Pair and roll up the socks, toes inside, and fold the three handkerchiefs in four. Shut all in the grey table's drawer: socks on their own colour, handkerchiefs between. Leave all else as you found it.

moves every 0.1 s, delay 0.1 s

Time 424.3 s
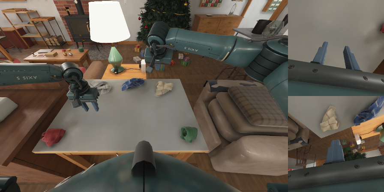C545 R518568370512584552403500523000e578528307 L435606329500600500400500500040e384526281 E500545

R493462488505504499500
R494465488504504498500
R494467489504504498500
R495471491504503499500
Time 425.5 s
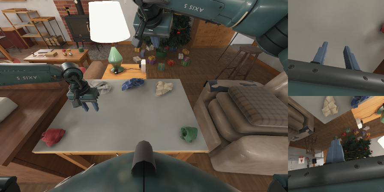C545 R513538360522576561406500534000e571511305 L435606329500600500400500500040e384526281 E500545

hold
R501509503499499500540
R502518506498498501500
R504524509498497501500
R504527509498497501500
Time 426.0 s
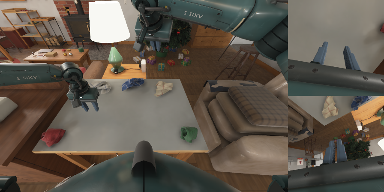C545 R514543362520578560405500533011e572514305 L435606329500600500400500500040e384526281 E500545

R504530510497497501500
R505533511497497501500
R506534512497497501500
R506536512497496501500
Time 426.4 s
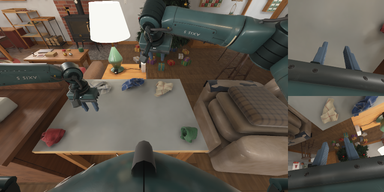C545 R516556367517580557404500528040e575520307 L435606329500600500400500500040e384526281 E500545

R506538513496496501500
R506540514496496501500
R506541514496496501500
R506541514496496501500
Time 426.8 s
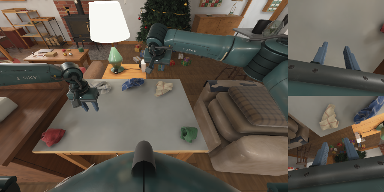C545 R518573373512584553403500523040e577529308 L435606329500600500400500500040e384526281 E500545

R506541514497496501500
R506541514497496501500
R506540513497496501500
R506540513496496500500
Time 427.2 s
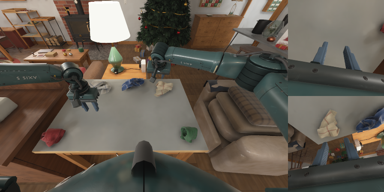C545 R521591379508587549401500517040e577538308 L435606329500600500400500500040e383526281 E500545

R505539513497497500500
R504537513497497501500
R505535512498497501500
R504533511498497500500
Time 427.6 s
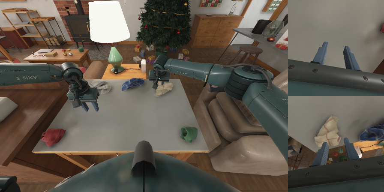C545 R523608385505589545401500512040e574546308 L435606329500600500400500500040e384526281 E500545

R503530509498498500500
R502528509498499500500
R502524508499499500500
R501521507
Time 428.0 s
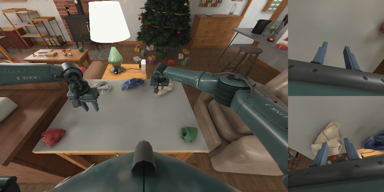C545 R524621389504591542400500509040e568554308 L435606329500600500400500500040e384526281 E500545

R501518506
R500516505
R499515505
R500513505
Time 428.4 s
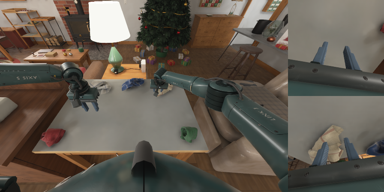C545 R525629392504591542400500509040e562558308 L435606329500600500400500500040e384526281 E500545

R501511503
R500510501
R500508501
R499507501
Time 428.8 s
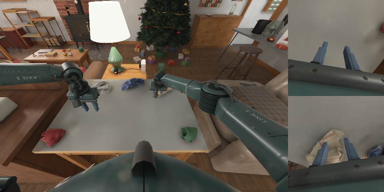C545 R525634393504591542400500509040e557561307 L435606329500600500400500500040e384526281 E500545

R500507500
R500506500
R500505500
R499503500
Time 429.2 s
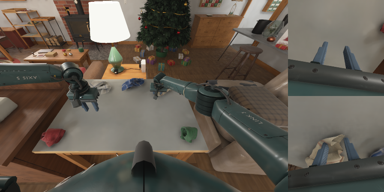C545 R525637393504591542400500509040e554563306 L435606329500600500400500500040e384526281 E500545

R500503499
hold
hold
R500503500500500500493
